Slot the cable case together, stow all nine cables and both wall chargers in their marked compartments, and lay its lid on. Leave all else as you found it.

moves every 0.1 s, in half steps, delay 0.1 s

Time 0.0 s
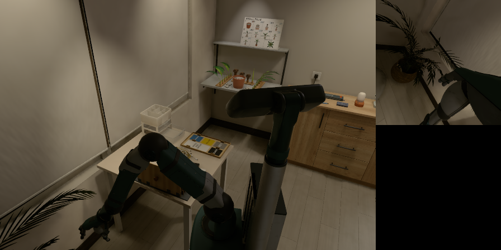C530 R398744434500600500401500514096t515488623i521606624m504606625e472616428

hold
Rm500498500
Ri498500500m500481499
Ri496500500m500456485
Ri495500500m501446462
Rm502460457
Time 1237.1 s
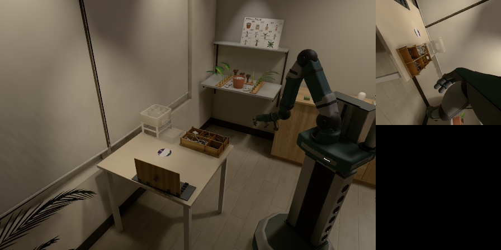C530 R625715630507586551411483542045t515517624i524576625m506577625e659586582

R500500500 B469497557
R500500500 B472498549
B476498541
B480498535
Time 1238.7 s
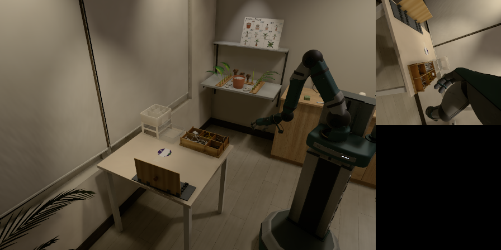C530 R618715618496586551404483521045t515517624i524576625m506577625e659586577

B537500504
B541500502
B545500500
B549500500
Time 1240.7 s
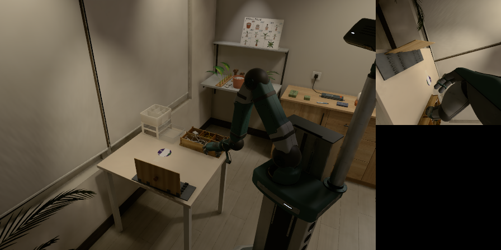C530 R530715546504586551408483535045t515517624i524576625m506577625e563586498

B579499485
B579499486
B578499486
B577499486
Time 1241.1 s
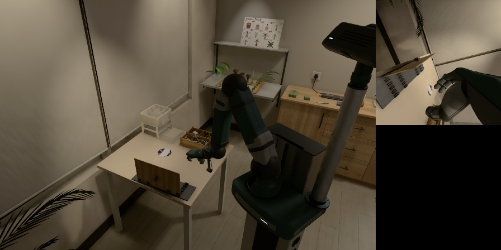C530 R509715532506586551409483538045t515517624i524576625m506577625e544586485

B576499486
B574499487
B572499487
B569500488
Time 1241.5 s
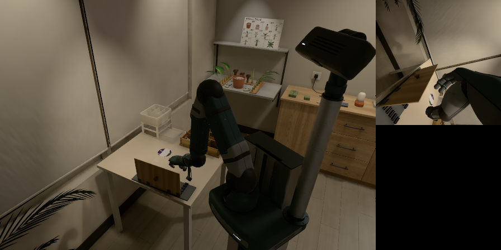C530 R486715518508586551411483542045t515517624i524576625m506577625e519586470

B567500489
B564499488
B561499487
B558500490
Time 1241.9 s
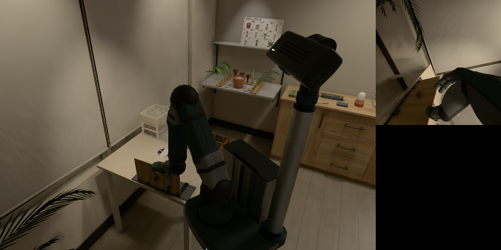C530 R465715506509586551412483545045t515517624i524576625m506577625e496586457

B555500492
B552500490
B547499490
B543500491
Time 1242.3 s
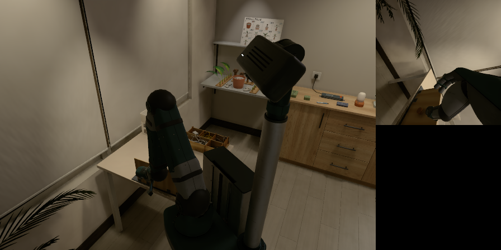C530 R445715496511586550414483547045t515517624i524576625m506577625e473586445

B539500493
B535500494
B531500494
B527500495
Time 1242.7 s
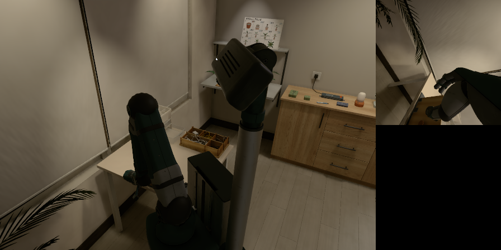C530 R435715491512586550414483549045t515517624i524576625m506577625e463586440

B522500496
B517500496
B513500498
B508500499
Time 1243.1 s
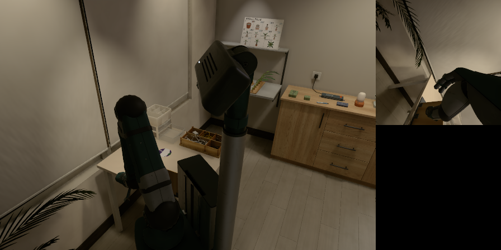C530 R427715487513586550415483550045t515517624i524576625m506577625e455586436

hold
hold
hold
R513522522514498494500 B500500500
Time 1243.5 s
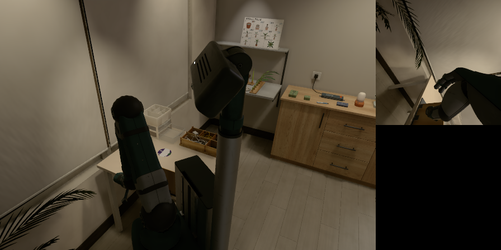C530 R426715487513586550415483550045t515517624i524576625m506577625e453586436

R525546547526494487500
R532560559533494483500
R532560561535494483500
R534558557535496481500
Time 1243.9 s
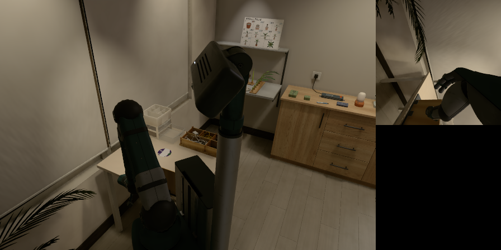C530 R431723497518574565412482544045t515517624i524576625m506577625e449601452

R534560557535496479500
R534560559535498479500
R532560559535498477500
R532560559535500477500
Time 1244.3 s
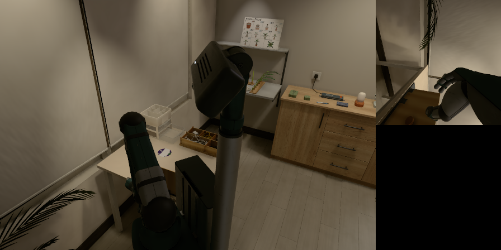C530 R437734508524557579409485539045t515517624i524576625m506577625e449617463

R532560559533500475500
R532560561533502475500
R534560561533502473500
R532562561533504473500
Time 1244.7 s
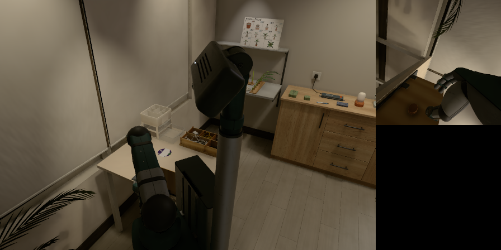C530 R444746522533528590407493536045t515517624i524576625m506577625e453644474

R530556557529504475500
R519536537519504483500
hold
hold
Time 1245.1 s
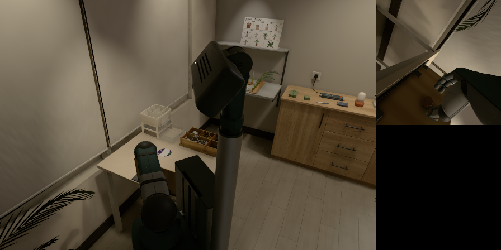C530 R450755531538508592407500538045t515517624i524576625m506577625e456658475

R498500500
R500502504
R508504514500502500500
R515506524502504500500
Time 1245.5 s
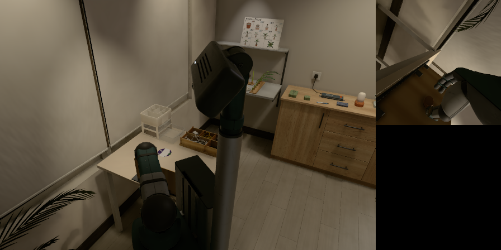C530 R450755532538507592407500538045t515517624i524576625m506577625e456658475

R519506531502506500500
R519506531
R515504526500504500500
R511502520
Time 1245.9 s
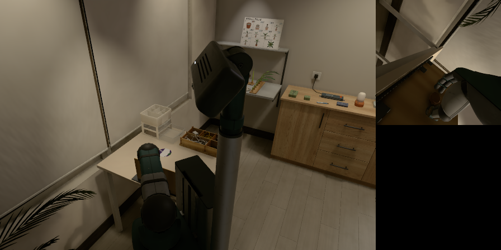C530 R453756537541506591409500541045t515517624i524576625m506577625e459660476

R506500512500502500500
hold
R500500500
hold
Rt500504500i500495500m500495500
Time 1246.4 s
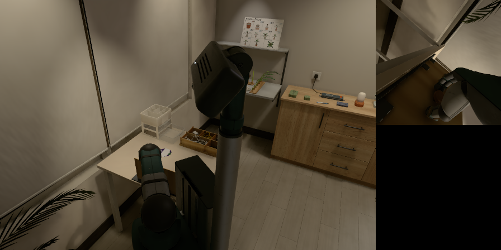C530 R455756540542506591409500542045t515517624i524576625m506577625e460661476

hold
Rt500504500i500495500m500495500
Rt500503500i500495500m500495500
Rt500503500i500495500m501500500
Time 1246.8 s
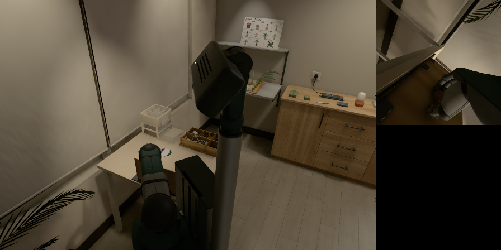C530 R454757540542506591409500542035t515521624i524570625m506572625e460661476

Rt500503500i500495500m500501500
Rt500504500i500495500
Ri500495500
Rt500504501i500499500
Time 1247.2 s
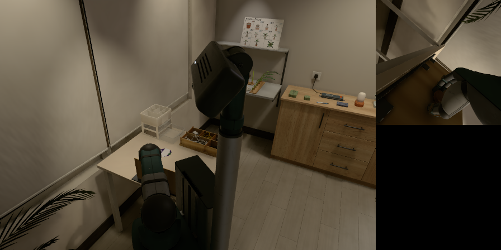C530 R455757540542506591409500542030t515525624i524565626m506573626e460661476

hold
Rt500504500
Rt500506500
Rt500506500
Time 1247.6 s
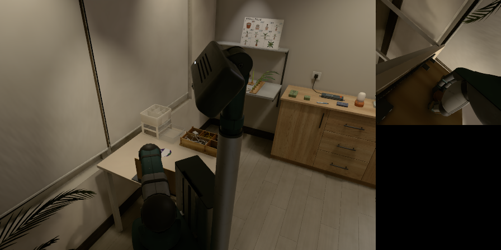C530 R455757540542506591409500542025t515529625i524565626m506573626e460661476

Rt500505500
Rt500506500
Rt500506500
Rt500505498i499496499m500497499
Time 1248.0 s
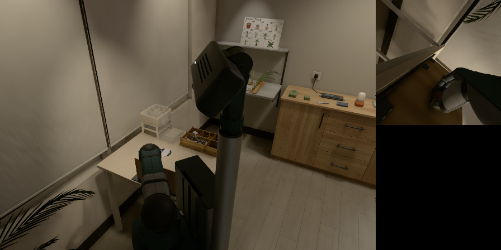C530 R455757540542506591409500542020t515534625i524565626m506573626e460661476

Rt501511495i499492498m500493498
Rt501518493i498488497m500489497
Rt501518493i498489497m500490497
Rt502519492m500490497
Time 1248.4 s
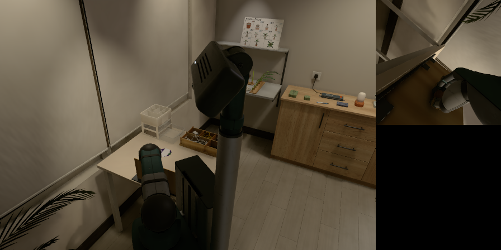C530 R455757540542506591409500542014t516537624i524561625m506571625e460661476

Rt502520492i498490497m500489497
Rt502522491i498489496m500488496
Rt502524489i498488495m500487495
Rt502525489
Rm499487496
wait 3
Ri498492497m501486495
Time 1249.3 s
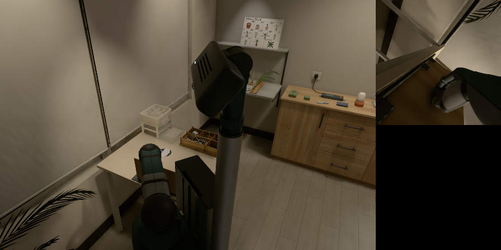C530 R455757540542506591409500542010t515539623i524558624m506570625e460661476

hold
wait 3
R500488498
R500476498
R500470498
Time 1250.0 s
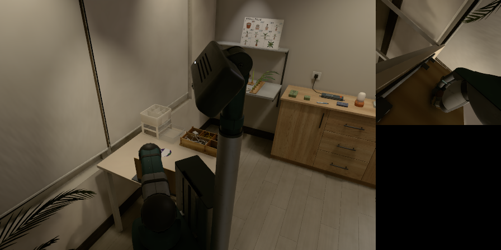C530 R455754540542506591409500542010t515539623i524558624m506570625e460659476

R500468498
R500456500
R500440500
R500426500
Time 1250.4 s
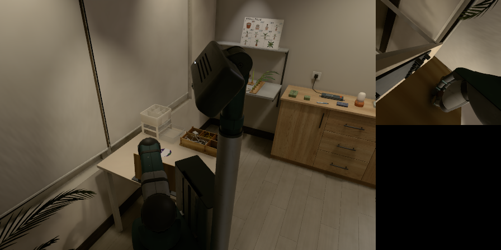C530 R454747540542506591409500542006t517541623i523555623m506570625e460653476

R502418500t500518492i499497499m499488496
R502414502t500521490i499496499m499486496
R502420500
R502448500
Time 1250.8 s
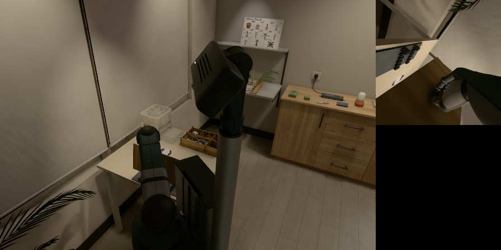C530 R454731540542506591409500542006t517542623i523555623m505570625e460637474

hold
hold
hold
R478494507486498516500
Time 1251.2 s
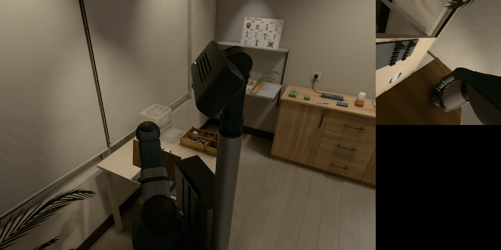C530 R455727540542506591409500542006t517542623i523555623m505571625e461631473

R456488513469498533500
R443482516461500541500
R444484514459502541500t499520491m501486495
R443484516457504541500
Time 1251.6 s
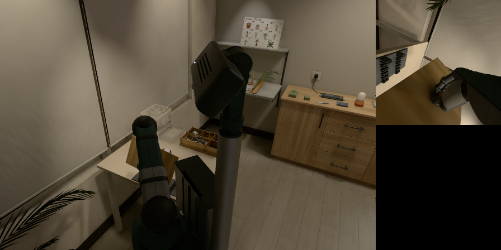C530 R445725543536538585411488543005t517542623i523554623m505571625e458619467

R441484516457508541500
R439484518457510539500
R439486518457514537500
R439486520457516535500
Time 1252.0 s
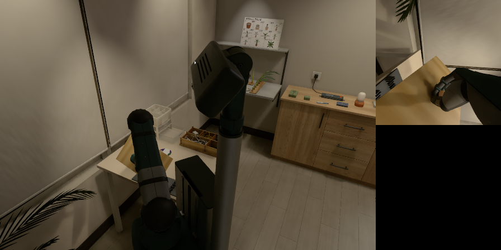C530 R434724546528567569418480553006t516542623i523554623m506571625e456612463

R441486520457520533500
R441488520457522531500t498519491i500498500
R439488520457524529500
R439488520457528527500
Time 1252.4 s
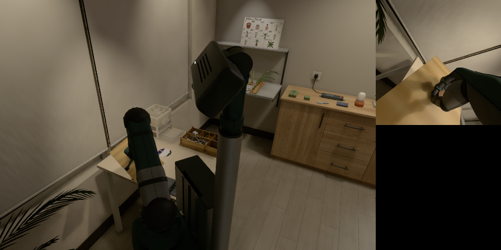C530 R421723550516592536433483573006t516542623i523554624m506571625e453609460

R441488520457530527500
R441490520459532523500
R445492518461532519500
R466494511476522511500
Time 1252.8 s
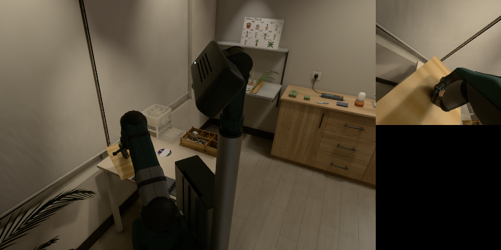C530 R408721553505600505454498589006t516542623i523554624m506571625e449615462

R486496504
hold
hold
hold
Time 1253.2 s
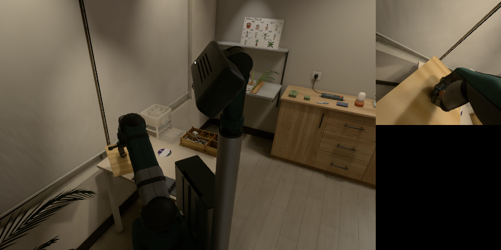C530 R406721553503600501457501590005t516542623i523554624m506571625e448616463

B498500501
Ri499499499m499484494 B494500502
B489500503
B484500504
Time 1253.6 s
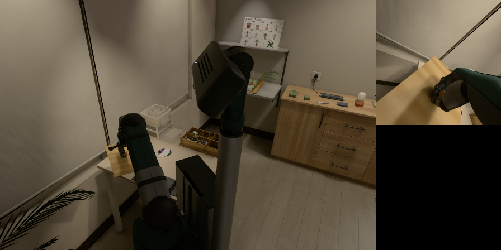C530 R407721553503600501457501590005t515542623i523554623m506571625e449616463

B479500505
B475500507
B471500508
B466500510
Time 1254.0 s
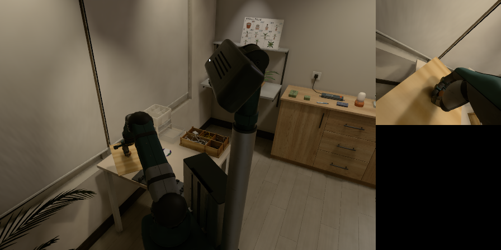C530 R413721556503600501455501589005t515542623i523554623m505571625e455616466

B461500511
B458499512
B454499513
B450499512
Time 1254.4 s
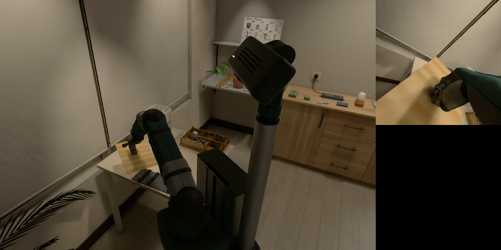C530 R422721561503600501452501588005t515542623i523554623m505571625e467616472

B446499512
Rt498518491i500499500 B443499514
B439499515
B437499516
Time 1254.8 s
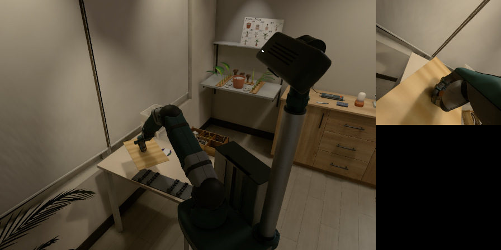C530 R438721569503600501448501586006t515542623i523554624m505571624e488616483

B434499517
B431499518
B429499518
B427499519
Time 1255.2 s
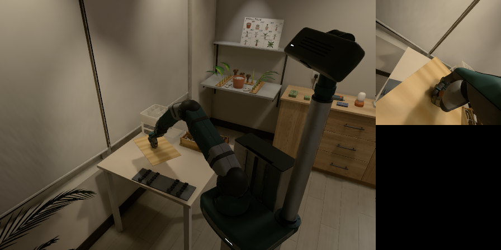C530 R452721578503600501445501583006t515542622i523554624m505571624e504616493

R498500498500500500500 B425499520
B423498521
B422498521
R500498500 B421498520
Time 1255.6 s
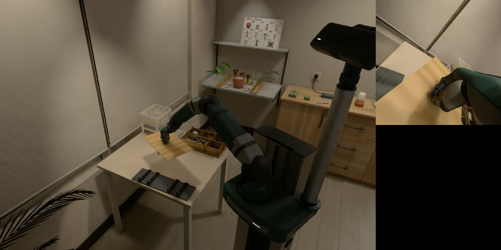C530 R469721589503600501440501580006t515542622i523554624m505571624e525616507

Rt497518492i500500499 B421499519
B421498520
B420498521
B421498521
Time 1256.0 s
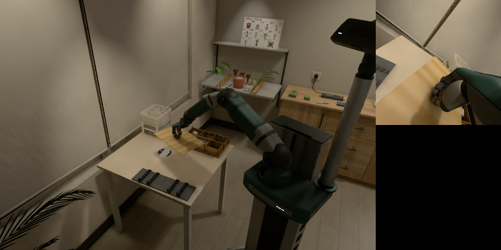C530 R486721603503600502435501576006t514542623i523554623m505571624e548616525

B421499519
B421499520
Ri500501501m500484493 B422499520
B423498521
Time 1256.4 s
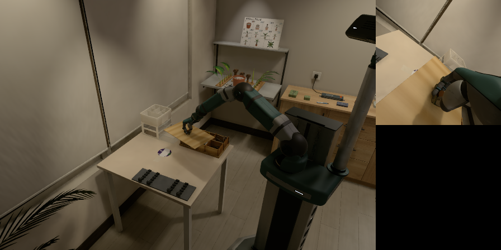C530 R504721618503600502431501572006t514542623i523554623m505571624e569616543

B425498520
B427499519
R501498503 B429499517
B431499518
